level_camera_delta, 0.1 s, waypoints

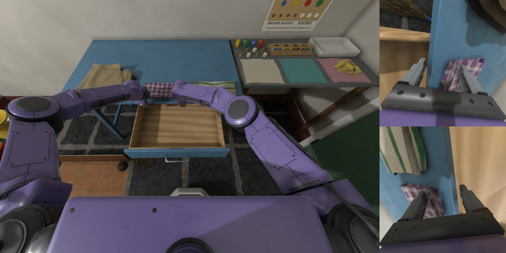R -40 646 569, 0 85 52, 0 52 -85, 76. L -263 645 568, -1 86 52, 0 -52 86, 76. Base. Head 0 60. Camera 1439, 0 87 50, 100 0 0

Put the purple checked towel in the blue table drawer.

R500503495503500500497 L499503495502500500499 B500500500
